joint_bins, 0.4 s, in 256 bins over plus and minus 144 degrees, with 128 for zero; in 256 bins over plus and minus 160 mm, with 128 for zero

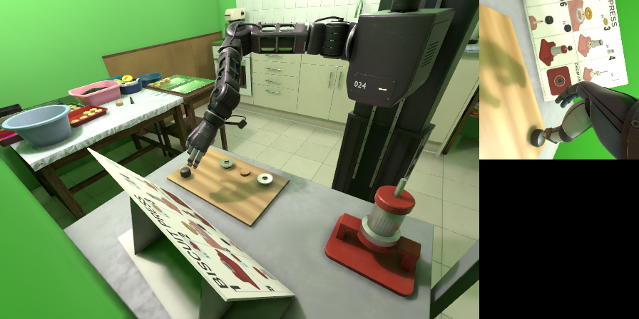R joints 100 54 -124 103 39 -42 39, 569 -258 945, 24 -40 -88, 85 52 0, 48, tips 13 9 104, 20 69 105, 5 70 105, -8 34 56, -18 33 51. Torso joints 697. Base. Camera 789 268 1327, -47 -66 -58, -78 62 -7

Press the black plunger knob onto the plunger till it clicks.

124 130 127 119 128 139 119 151 128 128 128 128 128 128 128 128 128 128 128 128 128 128 128 128 128 128 128
